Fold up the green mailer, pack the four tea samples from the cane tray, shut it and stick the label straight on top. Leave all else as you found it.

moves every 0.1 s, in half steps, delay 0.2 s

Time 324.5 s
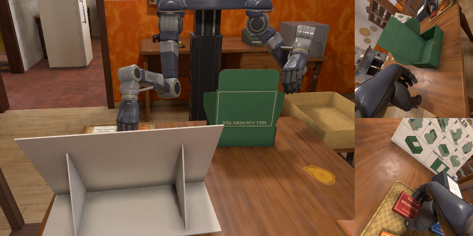C525 R459632484500600500504500400053t515511624i521580625m504580626r487580622l473588610e488614571 L610599523513596476570509571030t515476624i521431625m504430625r487430621l473428609e643604605

R500498502t501520498i500493499m500496499r500498499
R500484502i500490499m501494499
R502466504
R508448510t499517497r501498500
R523438519
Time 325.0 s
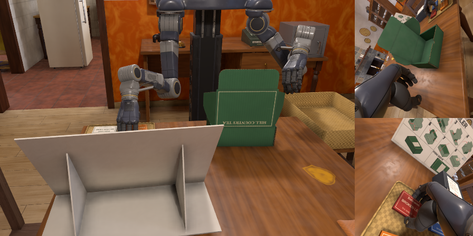C525 R459631484500600500504500400051t516514624i521580625m504580625r487579622l472590609e488614570 L610599523513596476570509571030t515476624i521431625m504430625r487430621l473428609e643604605

R545446535500502500500
R566460550
R576470560500502500500
R580472561
R580472561502502498500
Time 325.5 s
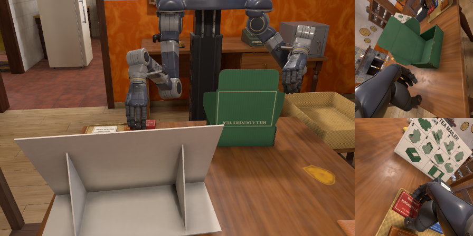C525 R468618491500600500503500400050t515514624i521579625m504579625r488580622l472590609e490614571 L610599523513596476570509571030t515476624i521431625m504430625r487430621l473428609e643604605

R580474559502502498500
R584476553502502500500
R588480545
R591486533
R595490523
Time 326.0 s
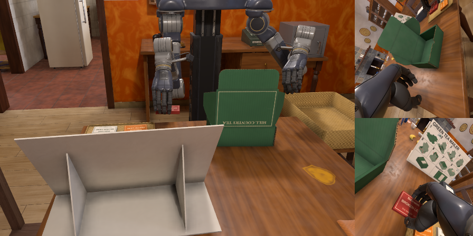C525 R491610507500600499501499400050t515514624i521579625m504579625r488580622l472590609e495618581 L611599523513596476570509571030t515476624i521431625m504430625r487430621l473428609e643604605

R599494515
R600498509
R602500505500500498500
R602498505
R600498501
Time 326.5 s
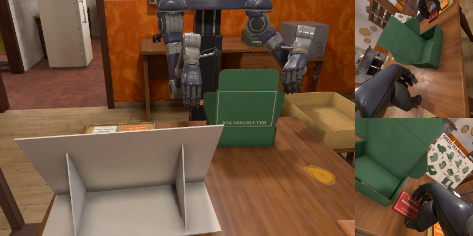C525 R518608513499600500501500400050t515514624i521579625m504579625r488580622l472590609e501618582 L611599523513596476570509571030t515476624i521431625m504430625r487430621l473428609e643604605

R596500495
R585502475
R575506456
R556516444
R540528443
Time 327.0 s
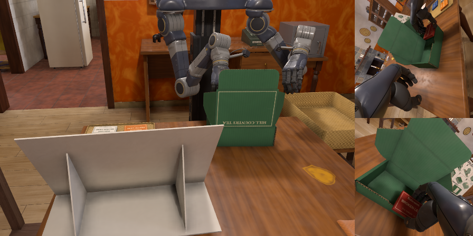C525 R545608511500600500500500400050t515514624i521579625m504579625r488580622l472590609e510614576 L611599524513596476570509571030t515476624i521431625m504430625r487430621l473428609e643604605

R523546457
R507562474
R498568486
R496566490
R496554494
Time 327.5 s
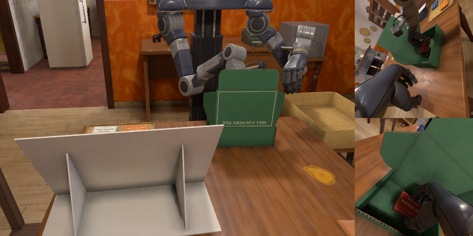C525 R556619498500600500501500400050t515514624i521579625m504579625r488580622l472590609e513611573 L611599523513596476570509571030t515476624i521431625m504430625r487430621l473428609e643604605

R498540498
R498524500
R498510500
R498504502t501518497m499495499
hold
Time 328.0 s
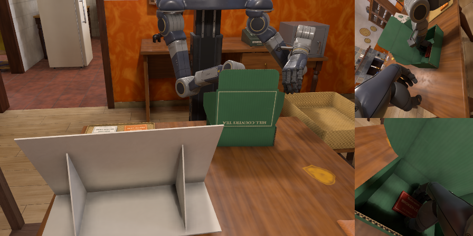C525 R556632496500600500501500400050t515514624i521579625m504579625r488580622l472590609e510614577 L611599523513596476570509571030t515476624i521431625m504430625r487430621l473428609e643604605

hold
hold
hold
R496498502
hold
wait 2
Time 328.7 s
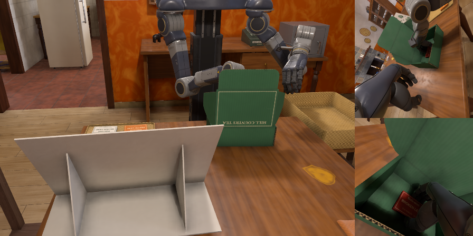C525 R556633497500600500501500400050t515514624i521579625m503580625r488579622l472590609e509615578 L611599523513596476570509571030t515476624i521431625m504430625r487430621l473428609e643604605

R498500500t500509499i500495500m500497500r500499500
Rt499500500i500499500m500499500r500500501
Rt500499500i500502500m500502500r500502500l500501499
Rt500498500i500503500m500503500r500503500l500503499
Rt500497500i500504500m500504500r500504499l500505498
Rt500494500i500506500m500506500r500507500l499507497
R498498502t500495500l500503499
Rt500497500l500501500
Rm501501500l500499501
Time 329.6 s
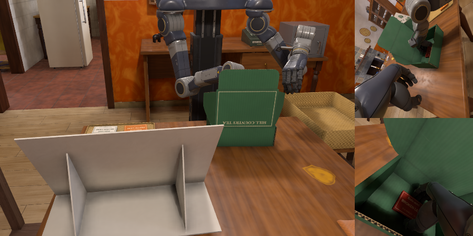C525 R556633496500600500501500400060t515509624i521585625m503584625r488585622l473593608e509615578 L611599523513596476570509571030t515476624i521431625m504430625r487430621l473428609e643604605

Rl500496501
hold
hold
R498490502
R498474502
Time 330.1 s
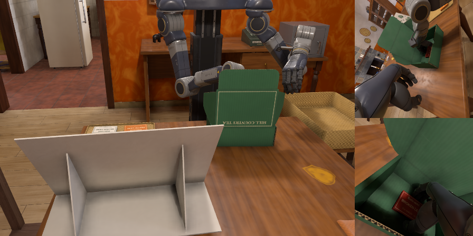C525 R556633496500600500501500400066t515506624i521587625m504587625r488588622l473588610e509615578 L611599523513596476570509571030t515476624i521431625m504430625r487430621l473428609e643604605

R498450504
R498426506
R495416516t500496500i500504500m500504500r500504500l499506498
R489418532
R476438551t500497500l499506498
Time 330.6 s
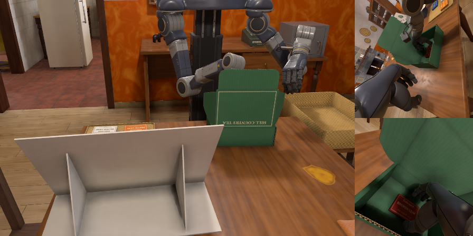C525 R555622497500600500501500400066t515506624i521587625m504587625r488588622l473586610e512612574 L611599523513596476570509571030t515476624i521431625m504430625r487430621l473428609e643604605

R454466568
R432488566
R418498549
R405502527
R398502509
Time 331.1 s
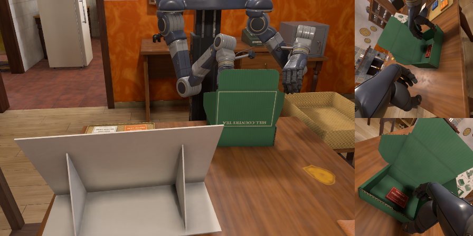C525 R546609511501600499501499400074t515502624i521591625m504591625r488592622l473590609e510614577 L611599524513596476570509571030t515476624i521431625m504430625r487430621l473428609e643604605

R394504499
R392504498
R392504496
R394506495500498502500
R396510493500496502500
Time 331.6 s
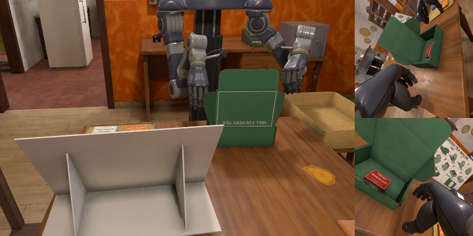C525 R518609513501600500501500400074t515502624i521591625m504591625r488592622l473591609e500619584 L611599523513596476570509571030t515476624i521431625m504430625r487430621l473428609e643604605

R396512491500494500500
R396514491500494500500
R396516491500494500500
R396516491500492500500
R396516489498492502500
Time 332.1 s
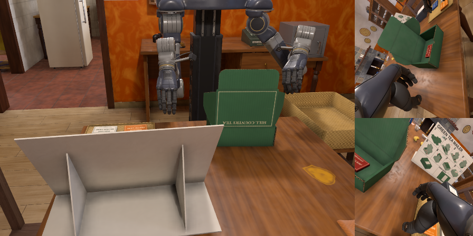C525 R489612511500600500505500400074t515502624i521591625m504591625r488592622l473591609e494620585 L611599523513596476570509571030t515476624i521431625m504430625r487430621l473428609e643604605

R402514491498492502500e485490470
R414514493500492500500
R434510494
R456506497500498502500
R478502501498498502500
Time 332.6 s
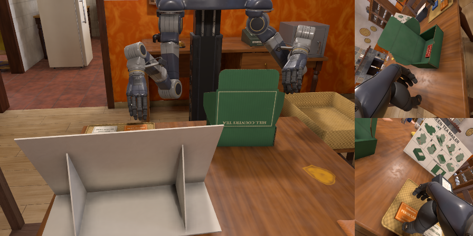C525 R462617508501600500513500401074t515502624i521591625m504591625r488592622l473591609e489617578 L610599523513596476570509571030t515476624i521431625m504430625r487430621l473428609e643604605

R492500500
R498500502500500500500
R500498502
hold
R502506500
